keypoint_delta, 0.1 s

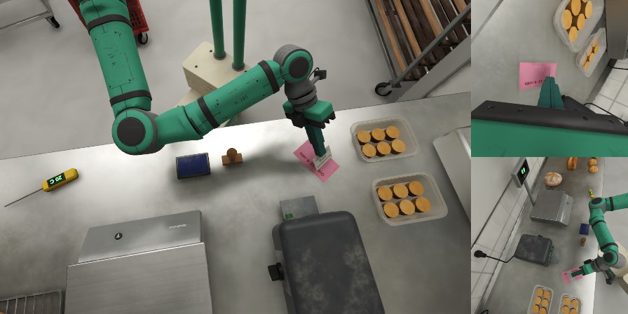R 246 660 257, 43 77 -47, 51 -64 -58, 0. Camera 1617, 0 94 34, 100 0 0

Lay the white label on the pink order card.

R500510500500501500500500500
